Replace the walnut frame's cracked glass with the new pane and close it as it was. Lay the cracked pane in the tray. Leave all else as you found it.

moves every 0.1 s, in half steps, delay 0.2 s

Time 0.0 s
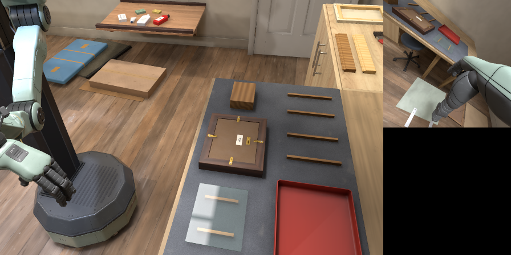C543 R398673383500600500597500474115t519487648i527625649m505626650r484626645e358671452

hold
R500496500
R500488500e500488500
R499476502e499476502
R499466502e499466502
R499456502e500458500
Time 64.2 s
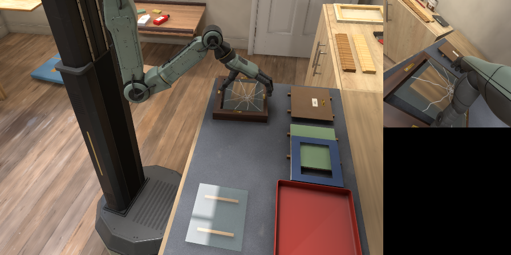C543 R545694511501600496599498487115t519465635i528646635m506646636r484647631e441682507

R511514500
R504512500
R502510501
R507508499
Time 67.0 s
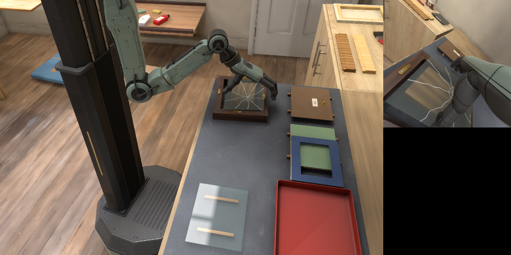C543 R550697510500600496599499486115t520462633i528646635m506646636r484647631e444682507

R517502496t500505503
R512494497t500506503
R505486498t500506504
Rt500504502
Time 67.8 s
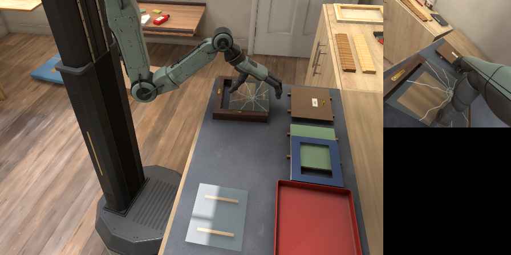C543 R553695510501600496599498486115t519467636i528646635m506646636r484647631e448682507

Rt500499499
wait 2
R488502503
R477508508500498500500
R482514505
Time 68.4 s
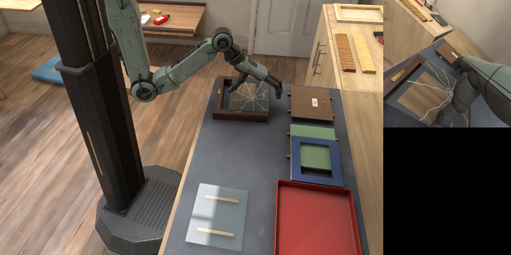C543 R553695510501600496599498486115t519465634i528646635m506646636r484647631e447682507

R490518502
R497512501
hold
R500502500
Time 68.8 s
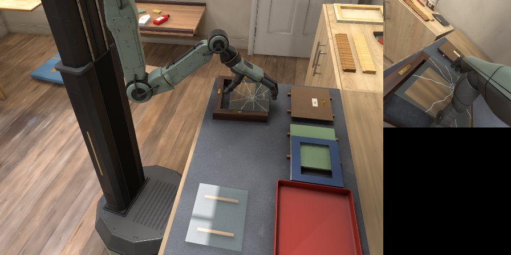C543 R549698511501600496599498487115t519465634i528646635m506646636r484647631e443682507

Rt500503502i500496503m500496503r500497503
R500500500t500507504i500492506m500493506r500493506
Rt500510506i500489508m500490508r500490507
Rt500509506i500494505m500495504r500489507
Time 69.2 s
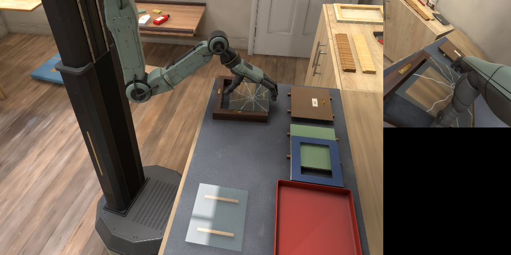C543 R549698511501600496599498487115t519467636i528644637m506644638r484646633e443682507

Rt500496499i500499500m500494503r500495504
Rt500499499i500494502m500497500r500501500
Rt500514505i499486505m500494501r500498501
Rt501531510i499480506m500492501r500494502
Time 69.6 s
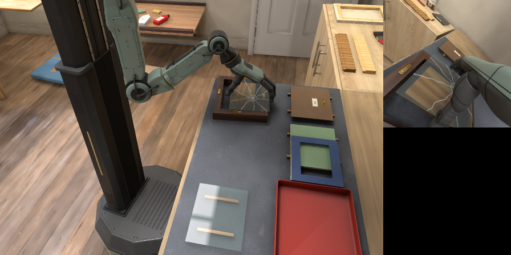C543 R549698511501600496599498487115t519469638i528638641m506636644r484636640e443682507

Rt501534511i499479506m500491502
Rt501535510i500475508m500487504r500495502
Rt501537509
hold
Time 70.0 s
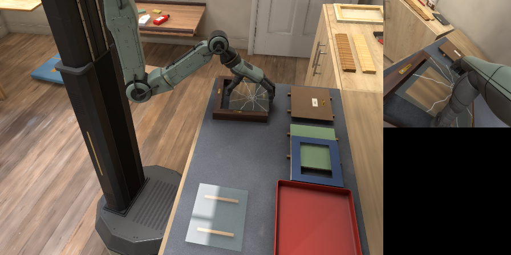C543 R549698511501600496599499487115t519473640i527635642m506634644r484635640e443682507

Rt501536509r500495502
Rt500533508i499476507m500489502
Rt500530508i499478507m500490502
R500500500t499527507i500479506
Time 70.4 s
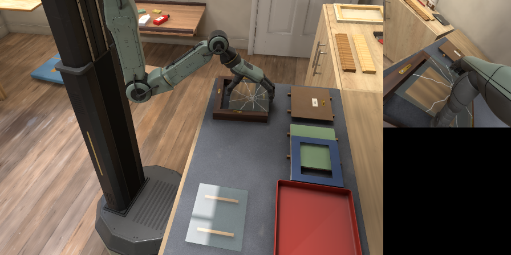C543 R549698511501600496599498487115t520473640i527636643m505633646r484635641e443682507

R500496500t499526507i500480506m500491501
R500488500t498524506i500481506
R500476500m500492501
R500470500t497523506
R502470501m500491502
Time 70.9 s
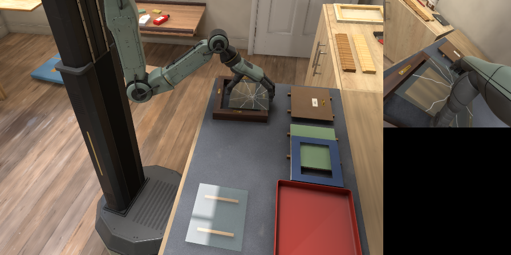C543 R549695511501600496599498487115t521474640i527636643m505634645r484635641e444682507

R502476501
hold
hold
hold
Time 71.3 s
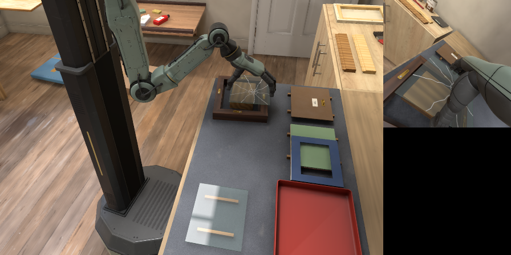C543 R550691511501600496599498487115t520474640i527636643m505634645r484635641e447682507

Rt496523506r501494502
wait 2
R504500476
R509500449
R516500424500502500500
R518500408497504501500
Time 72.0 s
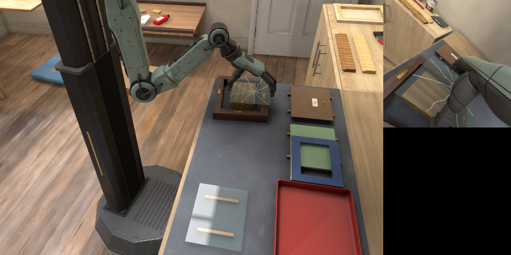C543 R550691507501600496599498487115t520474640i527636643m505634645r484635641e448682507

R520502400
R522502398
R520502398496502500500
R520500398t496522506i500481506m501491501
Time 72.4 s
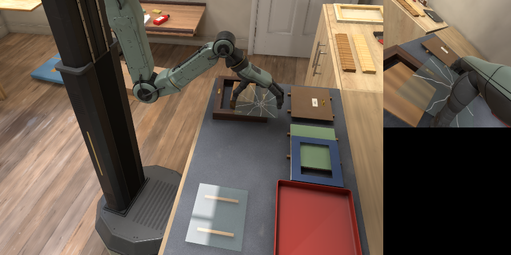C543 R554691487500600496599499485115t520474640i527636643m505634645r484635641e454681504

R520500398496504498500
R520502398
R520502398497502501500
R522500398496502500500t497524507r500493502
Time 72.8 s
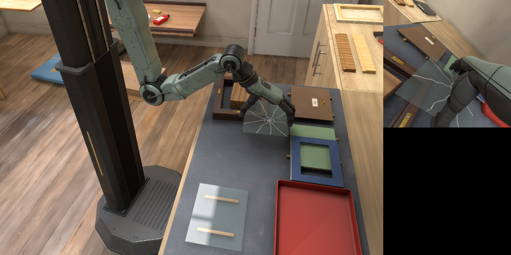C543 R559692464500600494599499484115t519474640i528636643m506634645r484635641e463679497

R522500398
R520502398496504500500
R520502398
R522500400
